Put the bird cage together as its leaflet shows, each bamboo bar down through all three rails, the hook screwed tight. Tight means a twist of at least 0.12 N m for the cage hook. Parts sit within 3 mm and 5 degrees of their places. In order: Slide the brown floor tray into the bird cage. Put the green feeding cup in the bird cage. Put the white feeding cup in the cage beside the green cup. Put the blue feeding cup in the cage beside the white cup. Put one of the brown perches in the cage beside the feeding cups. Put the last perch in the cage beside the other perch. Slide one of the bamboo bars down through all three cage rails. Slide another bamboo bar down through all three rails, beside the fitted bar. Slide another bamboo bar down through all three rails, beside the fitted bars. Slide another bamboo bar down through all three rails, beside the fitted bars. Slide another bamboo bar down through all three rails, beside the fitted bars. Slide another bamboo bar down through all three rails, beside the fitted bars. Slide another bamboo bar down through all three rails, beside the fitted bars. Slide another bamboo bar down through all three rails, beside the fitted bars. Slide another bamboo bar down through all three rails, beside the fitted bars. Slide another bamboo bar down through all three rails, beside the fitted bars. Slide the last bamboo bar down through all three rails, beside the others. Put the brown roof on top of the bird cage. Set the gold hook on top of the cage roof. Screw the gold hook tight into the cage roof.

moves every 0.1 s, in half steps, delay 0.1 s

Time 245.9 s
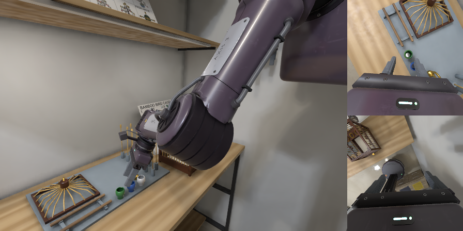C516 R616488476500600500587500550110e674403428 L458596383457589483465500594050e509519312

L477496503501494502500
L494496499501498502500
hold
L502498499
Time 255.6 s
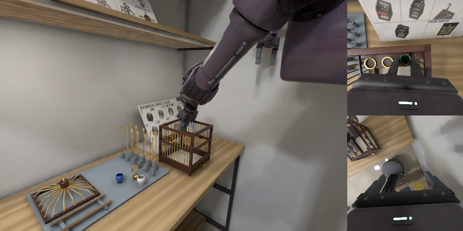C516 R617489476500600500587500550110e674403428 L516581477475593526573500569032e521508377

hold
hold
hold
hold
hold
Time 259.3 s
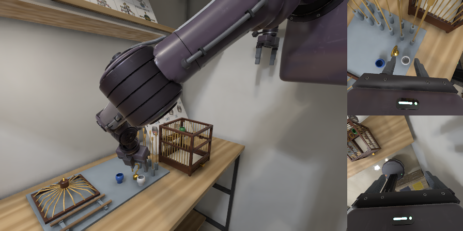C516 R616488476500600500587500550110e674403428 L470596403514588545595500470050e490503311

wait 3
L503498500
hold
L503498500
hold
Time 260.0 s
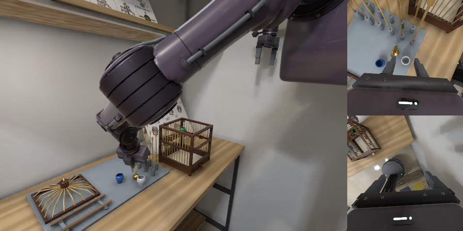C516 R616488476500600500587500550110e674403428 L471596404514589544595500470050e490503311

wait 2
L503520497
L506542498499498498500
L507548497
L506544498
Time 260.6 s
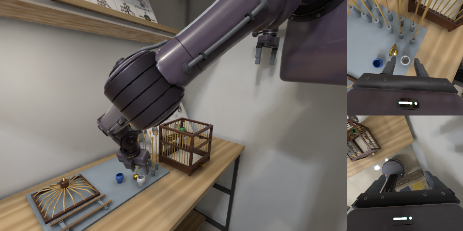C516 R616488476500600500587500550110e674403428 L471601403514589544596499471050e491505313

L506540498
L502530499
L502516499
hold
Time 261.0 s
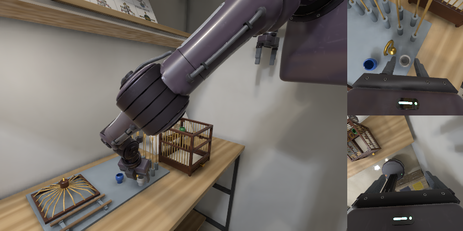C516 R616488476500600500587500550110e674403428 L471611403514589544596499471050e494509318

hold
L500498497500500500478
hold
hold
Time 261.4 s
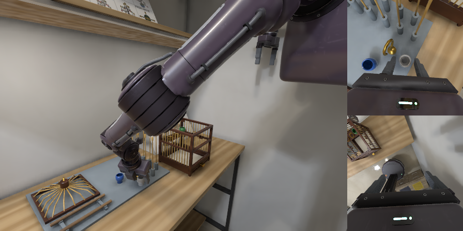C516 R616488476500600500587500550110e674403428 L471611403514589544596499471050e494509318

hold
hold
hold
L503494497
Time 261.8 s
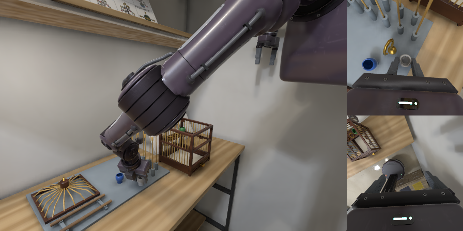C516 R616488476500600500587500550110e674403428 L471611403514589544596499471033e494509318

L503476497500500500494
L502454499
L502436499
L502430499
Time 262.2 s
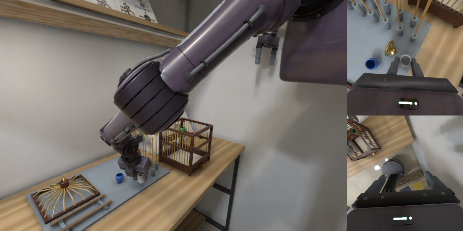C516 R616488476500600500587500550110e674403428 L472604403514589544596499471033e492506313

L502438499
L502452499
L502474499
hold
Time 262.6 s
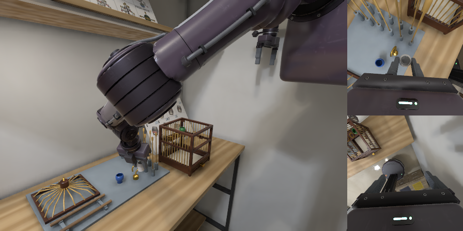C516 R616488476500600500587500550110e674403428 L471592403514589544596499471033e490502309

hold
hold
L515478503498492501500
L529454507498484501500
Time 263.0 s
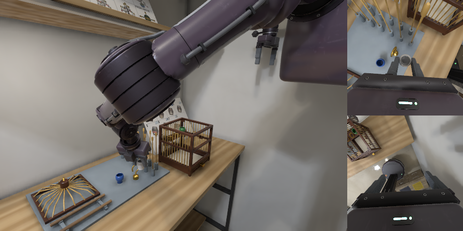C516 R616488476500600500587500550110e674403428 L472592403514589544596499472033e490501308

L540434509497476500500
L550422511497472500500
L554418516497470500500
L552420523496468498500
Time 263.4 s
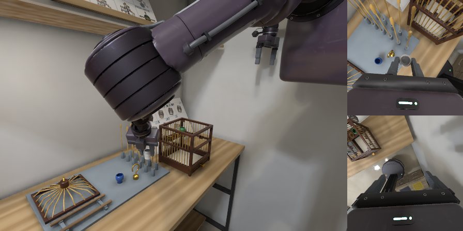C516 R616488476500600500587500550110e674403428 L481576406505590544600499491033e489498303

L552430535496466498500
L549442548496464498500
L548454559496464498500
L546464570496466498500
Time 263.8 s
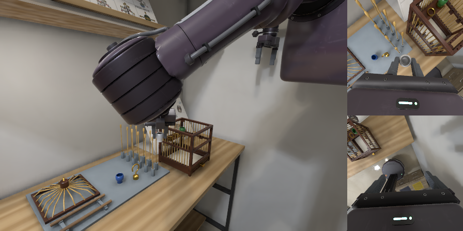C516 R616488476500600500587500550110e674403428 L492562415495591541598498517033e491505314

L544474580496466498500e504522623
L541484585496466498500e493494632
L537490588497466500500e499480632
L537494591497466500500e509470632
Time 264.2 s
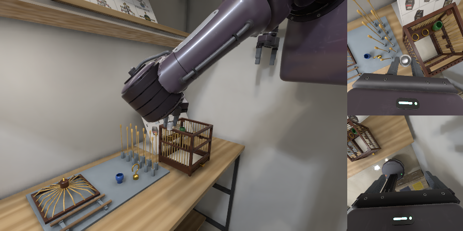C516 R616489476500600500587500550110e674403428 L501558433485592535591498542033e491506341

L536496589496468498500e516460631
L535498588496468498500e525456624
L531500580497470500500e540466607
L527500568500476500500
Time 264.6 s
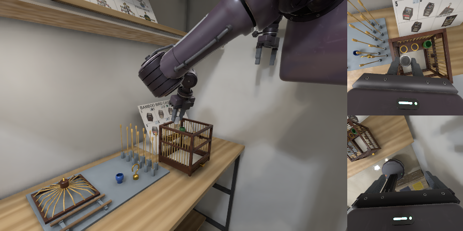C516 R616489477500600500587500550110e674403428 L508558454478593528577500563033e497498368

L519506546500484500500
L510510525500490500500
L503508507
L499502498502498499500
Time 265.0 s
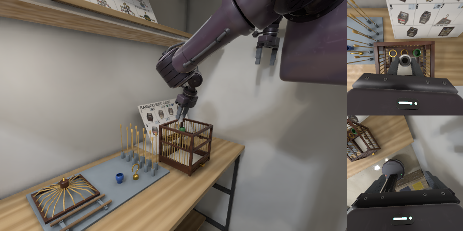C516 R617489477500600500587500550110e675403428 L512560464475594524570501572033e503496376

hold
hold
hold
hold
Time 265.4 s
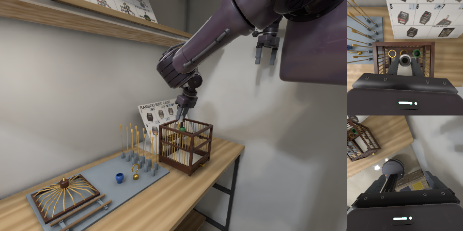C516 R616488476500600500587500550110e675403428 L512560464475594524569500572033e503496376

hold
L501498494
hold
hold
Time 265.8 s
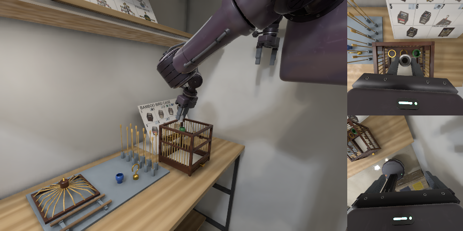C516 R617489477500600500587500550110e675403428 L512560464475594524569500572033e503497376

hold
hold
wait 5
L493522501
L488546504
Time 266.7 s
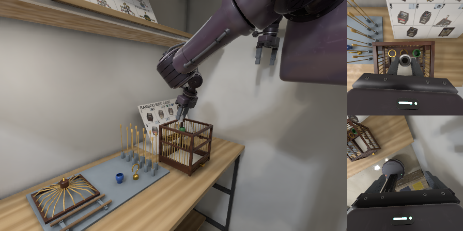C516 R617489476500600500587500550110e675403428 L512560464475594524569500572033e503497376

L487558506501500502500
L487558506
L488550502
L493536501
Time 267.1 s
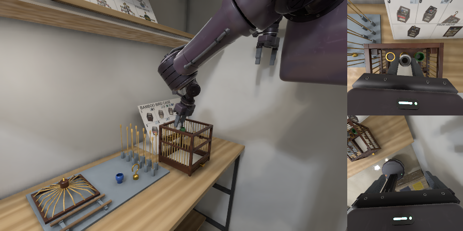C516 R616489477500600500587500550110e675403428 L509572466474594524569501572033e504499375

L494524499
L496516498
L499510498
L497506500
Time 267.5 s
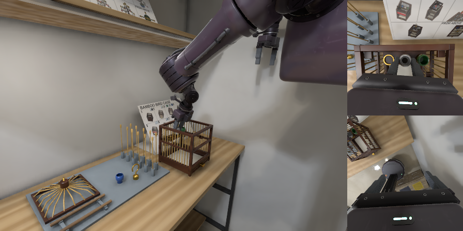C516 R617489476500600500587500550110e675403428 L508579466474593524569500572033e505500375

L497504500
L497502500
L499504498
L497506497
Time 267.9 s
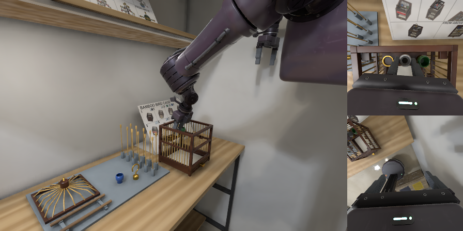C516 R617489477500600500587500550110e675403428 L508580467474594524569500572033e506500375

hold
hold
hold
L497498497500500500514
L497498497501500502506
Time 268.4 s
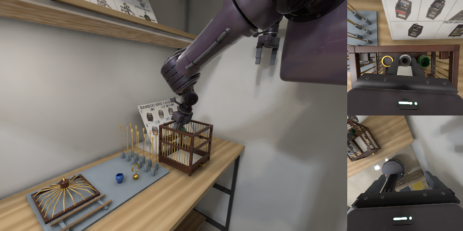C516 R617489477500600500587500550110e674403428 L508581467474594524569500572033e506500375

hold
hold
hold
hold
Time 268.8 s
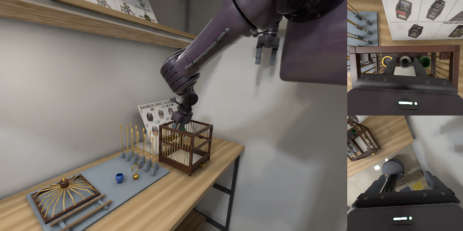C516 R616489477500600500587500550110e674403428 L507581467474593525569500572043e506500375

hold
hold
L503484495
L510456490e491488502
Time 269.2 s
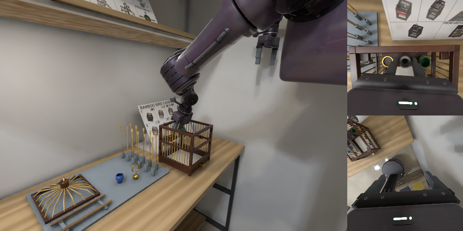C516 R617489477500600500587500550110e675403428 L508580467474593525569500572039e506500375

L514434486
L516424482
L512428470499502498511
L502440452500504500500
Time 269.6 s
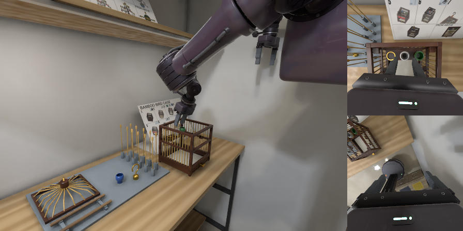C516 R617489477500600500587500550110e675403428 L511565463474593525570500571039e502498373

L489460429500508500500
L478482409500512500500e449506431
L469496401501514502500e433486417
L467502398501514502500e430466413
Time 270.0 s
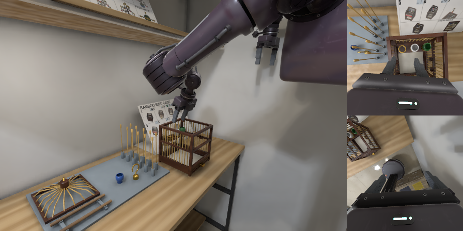C516 R616489476500600500587500550110e675403428 L507559445476593529576500565050e491499358

L465508400500514500500e441466404
L461516403500516500500
L456526410500516500500
L451534416500516500500
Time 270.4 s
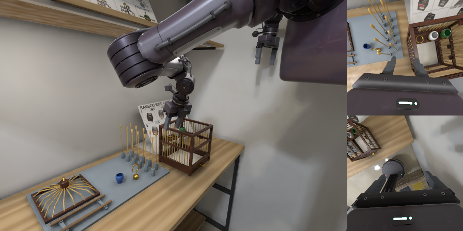C516 R616488476500600500587500550110e674403428 L498563425479592532583500556050e480492334

L445540426501516502500
L440548432503516500500
L440554438503516500500
L439558446501514502500
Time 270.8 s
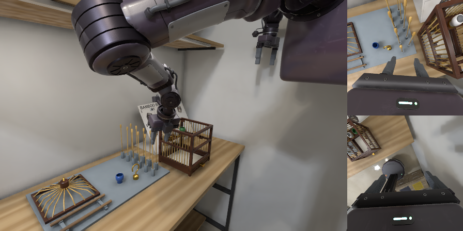C516 R616488476500600500587500550110e674403428 L485574410482592535589500546050e478484315

L437562451501514502500
L437562453503516500500
L438560455503514500500
L445556457501512502500
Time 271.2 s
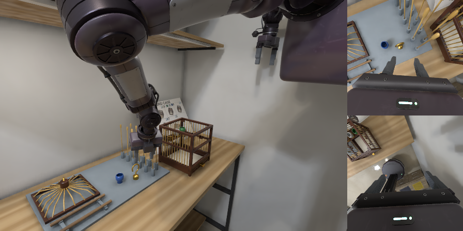C516 R616488476500600500587500550110e674403428 L471588400486592538594499535050e479482309

L454544465501510502500
L469532474500508500500
L483518485
L495506494
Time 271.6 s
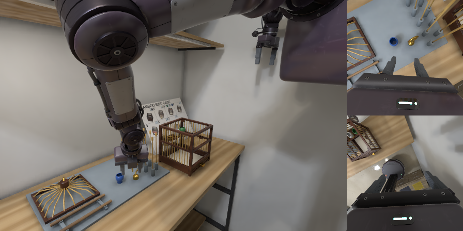C516 R616488476500600500587500550110e674403428 L463596394488591539596500530050e479483309

hold
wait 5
L503498500
hold
hold
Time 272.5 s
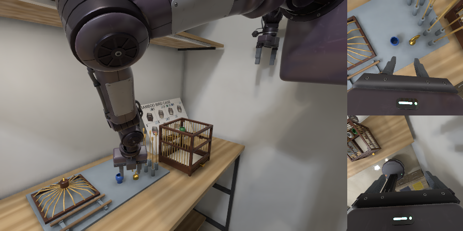C516 R616488476500600500587500550110e674403428 L463596394488591539595500530050e479484309

hold
L484498515
L462498533
L450498543501502502500
L450500543
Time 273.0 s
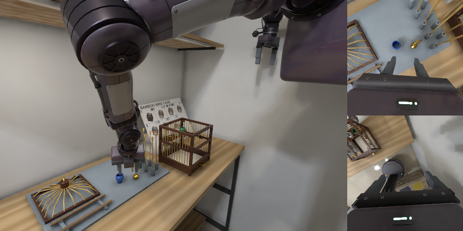C516 R616488476500600500587500550110e674403428 L457596399488591539596500530050e479487314

L458498537
L470496527
L486496511
hold
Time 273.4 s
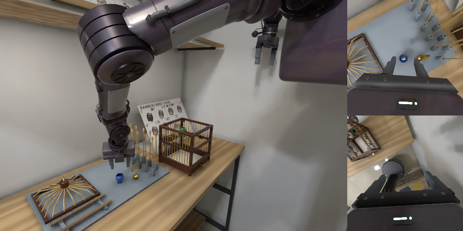C516 R616488476500600500587500550110e674403428 L449596406488591539596500529050e480490320

hold
L502498499
hold
hold
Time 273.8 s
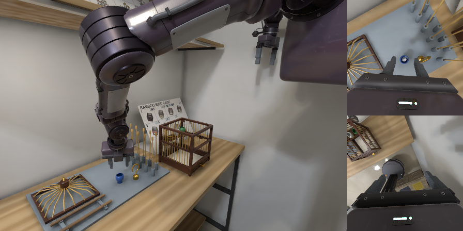C516 R616488476500600500587500550110e674403428 L448596406488591539596500529050e480490320

hold
hold
L503520497
L502542496500498500500
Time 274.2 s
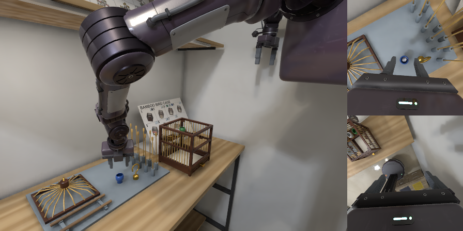C516 R616488476500600500587500550110e674403428 L448596407488591540596500529050e480491321

L500550497
L500546497
L503540497
L502532499
